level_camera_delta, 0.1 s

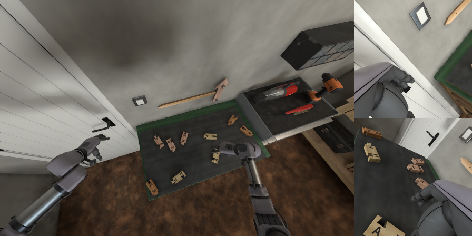R 307 853 158, 0 100 0, -94 0 33, 96, tips 15 -12 123, 26 105 125, 5 106 125, -11 40 66, -27 38 59. L -422 682 153, 0 100 0, 0 0 -100, 96, tips 15 12 123, 26 -105 124, 5 -106 125, -16 -106 122, -40 -102 103. Base. Head 0 63. Camera 1847, 0 89 45, 100 0 0

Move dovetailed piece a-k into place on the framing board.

R498528500500500500491t500508501i499492501m500492500r500500501l500500500 L500500500 B500500500
